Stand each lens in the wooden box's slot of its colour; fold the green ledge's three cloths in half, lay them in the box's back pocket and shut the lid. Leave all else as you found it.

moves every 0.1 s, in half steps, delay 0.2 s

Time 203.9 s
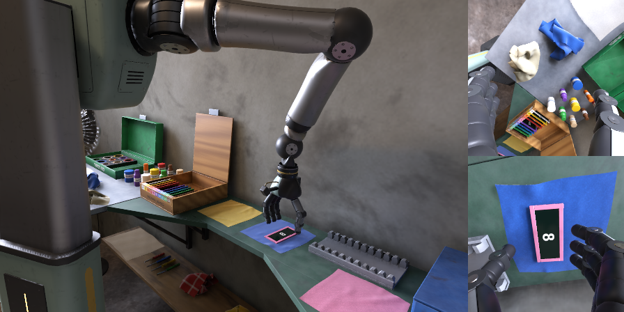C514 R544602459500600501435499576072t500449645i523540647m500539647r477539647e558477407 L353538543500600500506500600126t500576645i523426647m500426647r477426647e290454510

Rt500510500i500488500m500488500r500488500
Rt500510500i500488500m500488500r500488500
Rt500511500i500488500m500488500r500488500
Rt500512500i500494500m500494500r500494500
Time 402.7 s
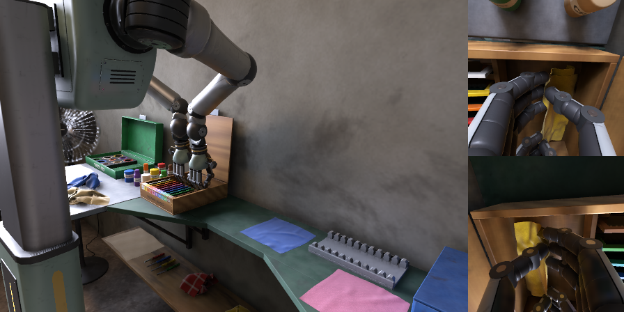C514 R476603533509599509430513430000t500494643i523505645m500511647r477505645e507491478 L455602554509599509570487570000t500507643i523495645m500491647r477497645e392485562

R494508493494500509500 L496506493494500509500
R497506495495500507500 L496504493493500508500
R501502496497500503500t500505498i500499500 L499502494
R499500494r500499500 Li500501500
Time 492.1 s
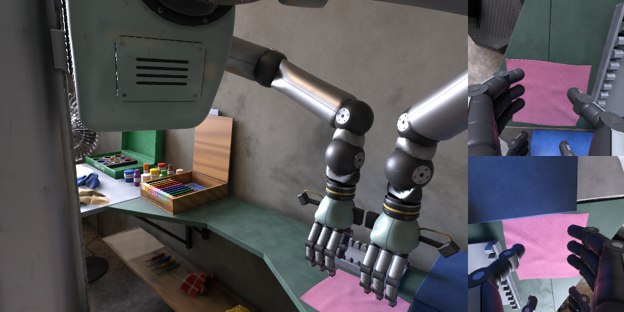C514 R583594379499600499427498432057t500462645i523537647m500537647r477537646e588480320 L562594401499600499573502568057t500538645i523463647m500463647r477463647e526490456

hold
R496500501 L498500500
R496504499 L498504500
R498506498 L496506501
R498508498 L496508499
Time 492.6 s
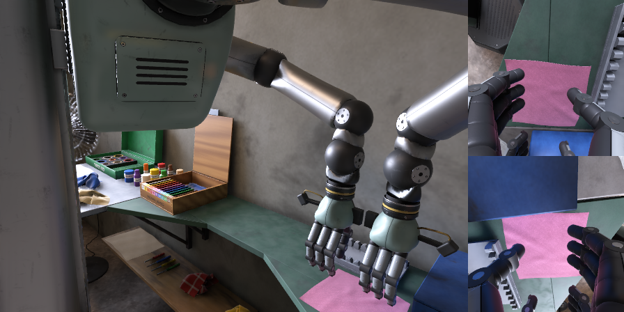C514 R583595380499600499427498432057t500462645i523537647m500537647r477537646e588480320 L562594402499600499573502568057t500538645i523463647m500463647r477463647e526490457

R496508499 L498508498
R496510499 L498510500
R498510498 L498510500
R498508498 L498510498
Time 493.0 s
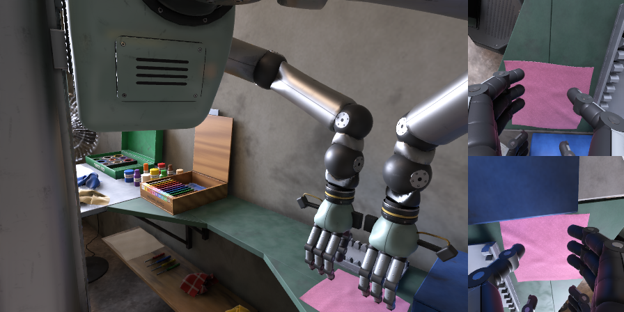C514 R583597379499600499427498432057t500462645i523537647m500537647r477537646e588481321 L562596401499600499573502568057t500538645i523463647m500463647r477463647e526492456

R496508499 L498508498
R496510499 L496508499
R496510499 L496510499
R496508501 L496510501
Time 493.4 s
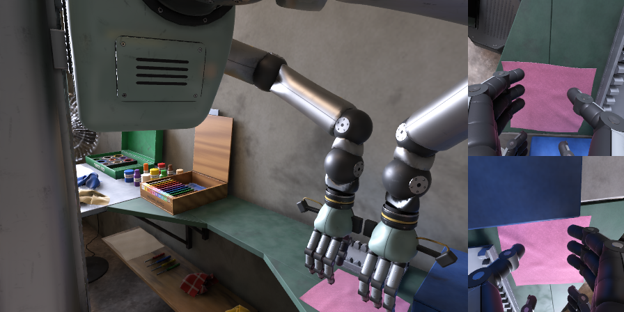C514 R583599379499600499427498432057t500462645i523537647m500537647r477537646e588482321 L562599401499600499573502568057t500538645i523463647m500463647r477463647e526493455

R496508501 L498508500
R498508498 L498508498
R498510498 L498510498
R498510498 L498510498498502500500
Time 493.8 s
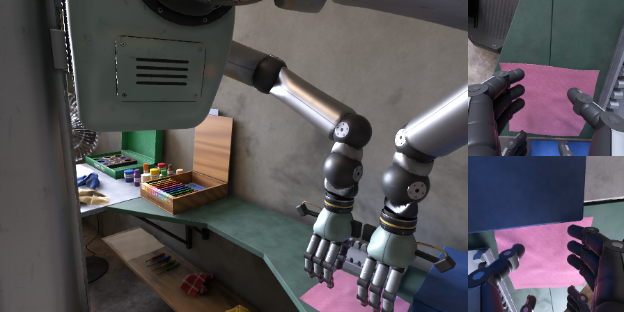C514 R582602379499600499427498432057t500462645i523537647m500537647r477537646e588484321 L562601401499600499573502568057t500538645i523463647m500463647r477463647e526494455

R496510499498500500500 L496510499
R496508499 L496510499500500500500
R496508499 L496510499
R498510498 L498508500
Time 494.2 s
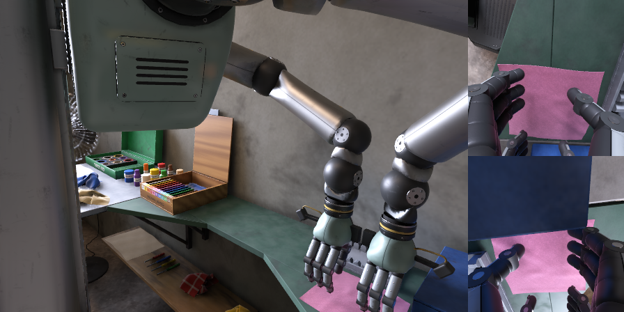C514 R582604378498600498427498432057t500462645i523537647m500537647r477537646e587485322 L562604400498600498573502568057t500538645i523463647m500463647r477463647e526496454

R498510498 L498508500
R496508499 L498510498
R496508499 L498510498
R498510498 L496508499
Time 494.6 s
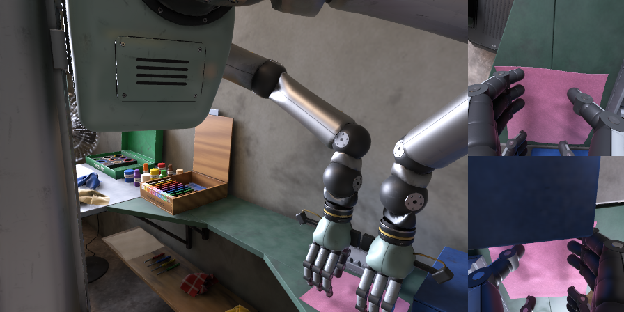C514 R582606378498600498427498432057t500462645i523537647m500537647r477537646e587487322 L562606400498600499573502568057t500538645i523463647m500463647r477463647e525497453

R498508498 L496506501
R496504499 L498506500e503498493
R496502501
R498500500
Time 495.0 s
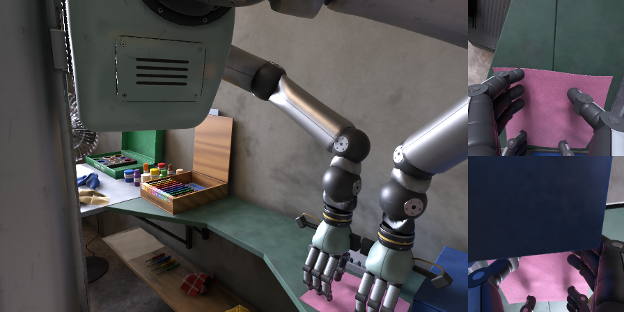C514 R582609377498600498427498432057t500462645i523537647m500537647r477537646e587488322 L562608400498600498573502568057t500538645i523463647m500463647r477463647e525499452

hold
L496498501
hold
R498500500 L498500500
R498502500 L498504500
R496504501 L496506501
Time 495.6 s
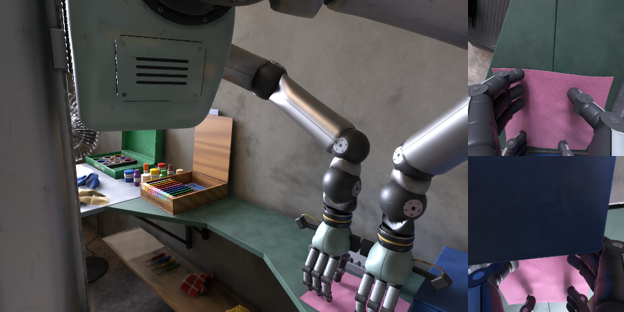C514 R582609377498600498427498432057t500462645i523537647m500537647r477537646e587489323 L562608400498600499573502568057t500538645i523463647m500463647r477463647e526498452

R496506501 L496506499
R496508501
hold
R496506501 L498506500
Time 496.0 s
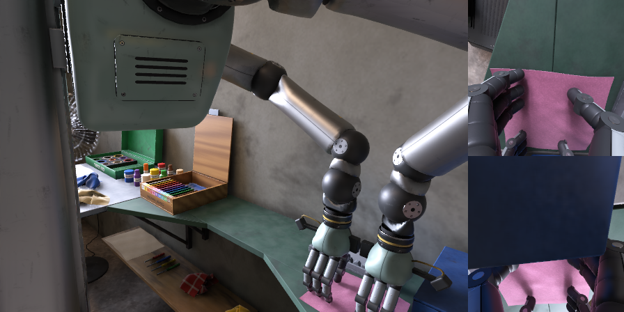C514 R582610377499600499427498432057t500462645i523537647m500537647r477537646e586489323 L562609400499600499573501568058t500539645i523463647m500463647r477463647e526499451

Rt500499500
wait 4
R496504501498500502500
L496504501
hold
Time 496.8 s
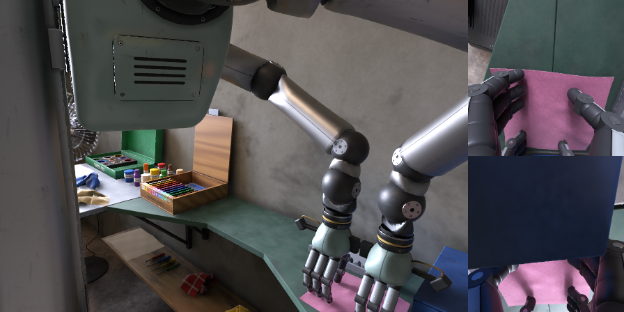C514 R582610377499600498427498432057t500462645i523537647m500537647r477537646e586489323 L562609400499600499573501568058t500538645i523463647m500463647r477463647e526499451

Rt500498501 Lt500501501
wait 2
R496506501t500502500i500498500m500498500r500498500 Lt500498500i500502500m500502500r500502500
Rt500506500i500494500m500494500r500494500 Lt500494500i500506500m500506500r500506500
Rt500509500i500491500m500491500r500491500 Lt500490500i500509500m500509500r500509500
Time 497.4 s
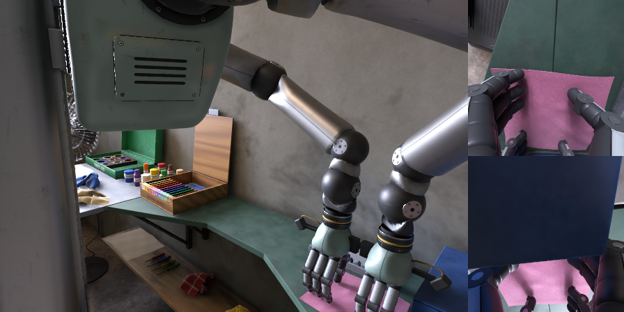C514 R582610377499600498427498432058t500462645i523537647m500537647r477537646e586489323 L562609400499600499573501568058t500539645i523463647m500463647r477463647e526499451

Rt500512500i500488500m500488500r500489500 L496506501t500488500i500512500m500511500r500511500
Rt500505500i500488500m500488500r500488500 Lt500499500i500509500
R493504497t500503500i500499500m500499500r500499500 Lt500487498i500506499m500505499r500505499
R493506495t500514497i500494499m500496499r500495499 L491506496t500477493i500509497m500509497r500509497
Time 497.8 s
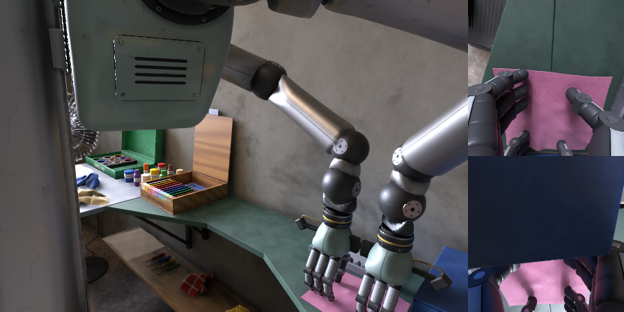C514 R582610378499600498427498432047t500465645i523532647m500530647r477530647e586489323 L562609400500600499573501568047t500536645i523470647m500471647r477470647e526498451

Rt500525493i500490497m500492497r500491497 Lt500470490i500512496m500511496r500511496
Rt500530490i500487496m500487496r500487496 L493504497t500473491i500511497m500511497r500511497
Rt500524492i500486497m500488497r500489497 Lt500483494i500510498m500509498r500509498
Rt500514495i500488497m500491498r500491498 L498502500t500493499i500507499m500507500r500507500
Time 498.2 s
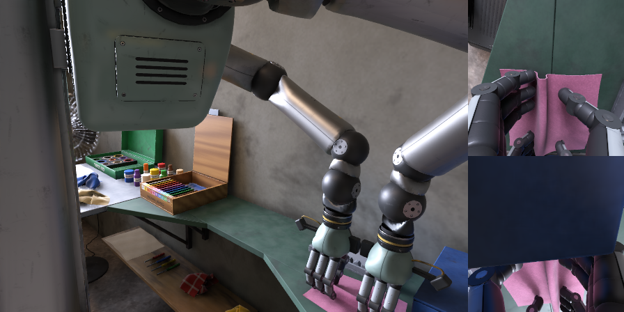C514 R582610378499600498427498432033t500472644i523527646m500523646r477522646e586489323 L562610400499600499573501568022t500520641i523479645m500480644r477480644e525499451

R498502500t500504501i500493500m500495500r500495500 L498504500t500500503i500504501m500503501r500503501
R498502500t500497504i500497501m500498501r500498501 L498504500t500506505i500500502m500500502r500500502
R496504501t500493505i500500502m500500502r500501502 L498506502t500507505m500499502r500499502
Rt500493504i500501502r500502502 Lt500507504i500498502m500498502r500498502
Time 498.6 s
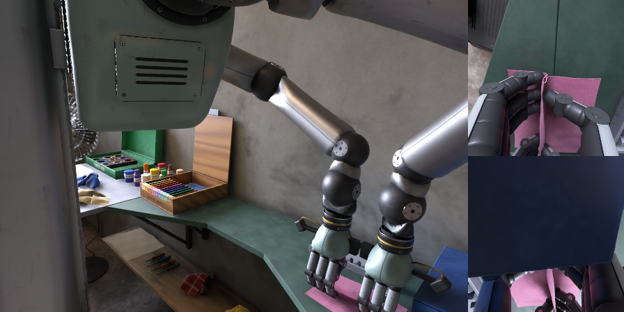C514 R582611377498600498427497432000t500495637i523513643m500512643r477511643e586490323 L562610400498600498573502568000t500506637i523489643m500489643r477489643e525499451

R498506502t500494503i500502502r500502502 Lt500506503
Rt500495503m500502502r500503502 Lt500506503i500497502m500497502r500497502
Rt500495503i500503502 Li500497502
Rt500494503m500502502r500503502 Lt500506503m500497502r500497502
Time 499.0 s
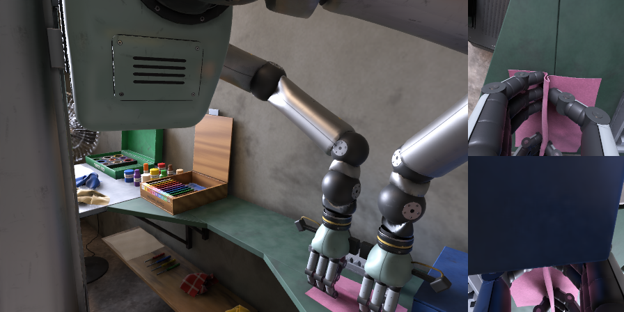C514 R582610377498600498427497432004t500489641i523512644m500511644r477510644e586490324 L562610400498600498573502568003t500511641i523489644m500490644r477489644e525499451

Rt500497502i500501501m500501501r500502501 Lt500504503i500498502m500498502r500498502
Rt500500501i500499501m500499501r500500501 Lt500501501i500500501m500500501r500500501
R498506500t500502500i500498500m500498500r500499500 L498506502t500499501i500501501m500501501r500501501
Rr500498500 Lt500498500
Rt500502499i500498500m500497500 Li500501500m500501500r500501500
R498504500 Li500502500m500502500r500502500
Lt500498500
Rt500502500i500498500r500499500 L500504502
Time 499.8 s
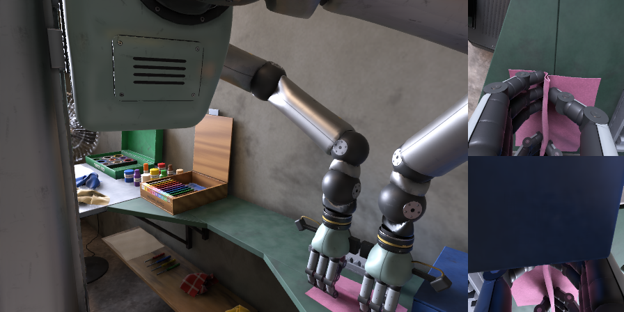C514 R582610377498600497427497432004t500489642i523512645m500511645r477509645e586490324 L562609400498600498573503568002t500510642i523490645m500490645r477490645e525499451

R498502502 L501502504i500502500m500502500r500502500
R498498502 L501500504t500498500i500502500m500502500
R498494502i500498500m500497500r500499500 L501496504m500503500r500503500
R498490502t500501500i500498500r500498500 L498492502i500502500
R498484500 L496484501t500498499i500502500m500503499r500502500
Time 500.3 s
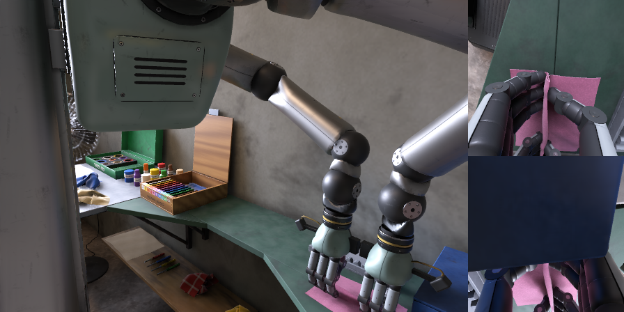C514 R582610377498600498427497432000t500491642i523510645m500509645r477508645e586490323 L562609400498600498573503568000t500509642i523491645m500491645r477491645e525499451

R496478499t500502499i500498500m500497499 L494478501t500497499i500502500m500503499r500502500
R494472501r500499500 L494472501m500504499
R495466503t500503499r500499500 L495466503
R495458503 L495458505t500496499i500501500
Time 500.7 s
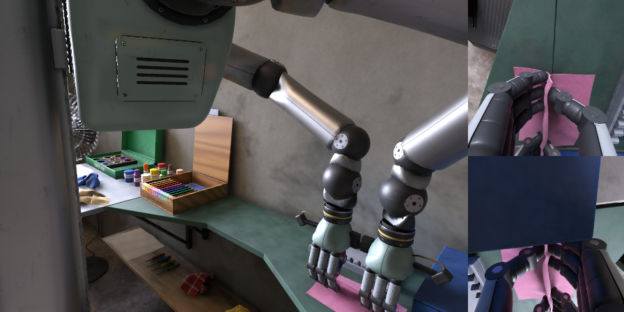C514 R582606377498600498427497432000t500491642i523508645m500508646r477507645e587488322 L562606400498600498573502568000t500509643i523493645m500491646r477494645e526497452

R495448505 L493450506i500501500r500501500
R491444508r500499500 L491444508
R488438511i500499500 L488440511i500501500m500505499r500502500
R486436511 L486438511t500496498
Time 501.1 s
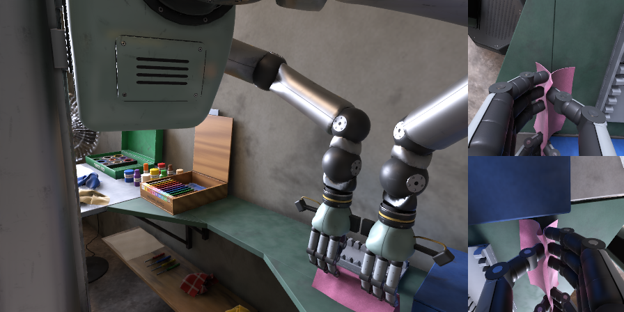C514 R581597378498600498427497432000t500491642i523508645m500508646r477506645e588483320 L561596401499600498573502568000t500508643i523494645m500491646r477494645e526492456

R484438512m500496499 L484438514i500502499e497458525
R483442514e501464514 L485442515i500502500m500506498e500446520
R483448514 L485448515t500495499e498448519
R484454514t500503499r500499500 L483454514e496460517
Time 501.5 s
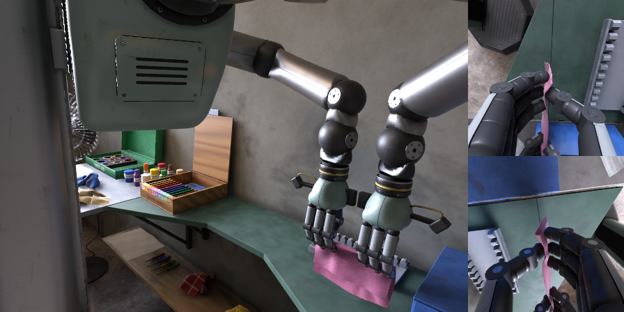C514 R578583381498600498427497432000t500491642i523507645m500508646r477506645e589476320 L558583403499600498573502568000t500508643i523496645m500491647r477496645e525484462

R486464511 L484466512e497470513
R491474508 L490474508t500495498m500507498r500502500e499470506
R495486503 L495486505i500501499m500508497r500502499
Lt500495498
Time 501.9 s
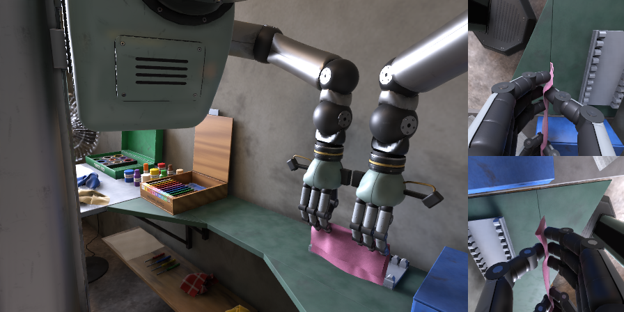C514 R575574384498600498427497432000t500491642i523507645m500508646r477505645e589469322 L555574406499600499573502568000t500507644i523497645m500491647r477496646e524475466

Li500501500r500502499
hold
hold
hold
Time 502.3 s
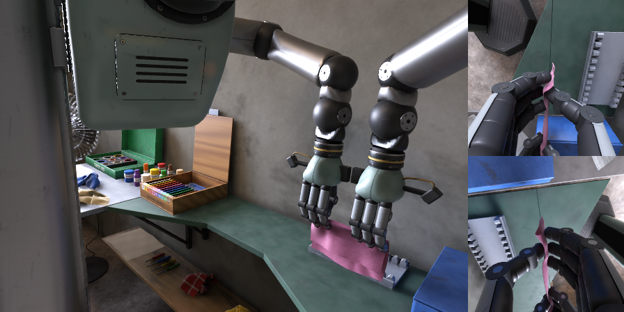C514 R575573384498600498427497432000t500491642i523507645m500508646r477505645e589468322 L555573406498600498573502568000t500507644i523498645m500491648r477497645e524472466

hold
hold
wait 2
B500504503
B500514510
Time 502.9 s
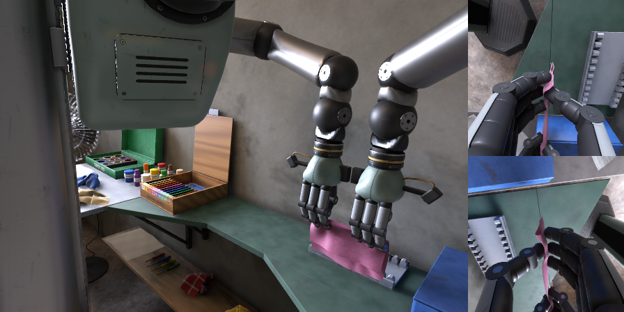C514 R575573384498600498427497432000t500491642i523507645m500508646r477505645e589468322 L555573406498600498573502568000t500507644i523498645m500491648r477497645e524472466

L495498503 B500526519
B500537527
B500546535
B500553540
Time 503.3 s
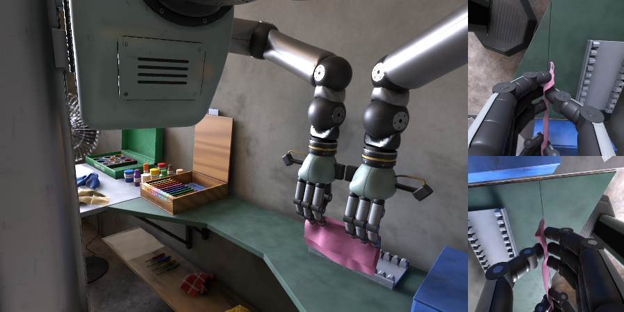C514 R573573391498600498429497430000t500491642i523507645m500508646r477505645e587468331 L552573413498600499571502570000t500507644i523498645m500491648r477497645e518472473

B500560545
B499564548
B499564549
B499563548
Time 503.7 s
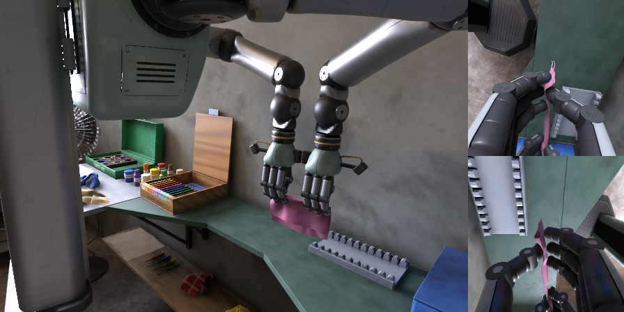C514 R557573426498600497438497422000t500491642i523507645m500508646r477505645e579468367 L534573445499600498562502578000t500507644i523498645m500491648r477497645e494472500

Lt500494498 B499561547
B499558544
B500551539
Li500501500 B500542532
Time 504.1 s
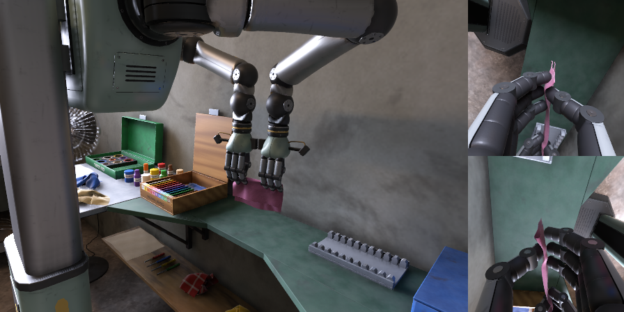C514 R533573464499600497450497414000t500491642i523507645m500508646r477505645e564468408 L507573479499600498550502586000t500507644i523498645m500491648r477497645e460472527

Lm500509497 B500532524
B500521516
B500509508
R505500493 Lt500494497r500502499
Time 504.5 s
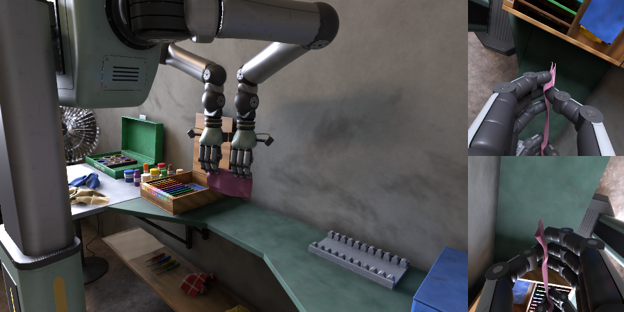C514 R512573488499600497459497409000t500491642i523507645m500508646r477505645e550468435 L485573501500600497541502591000t500507644i523498645m500490648r477497645e434472543

hold
hold
hold
hold
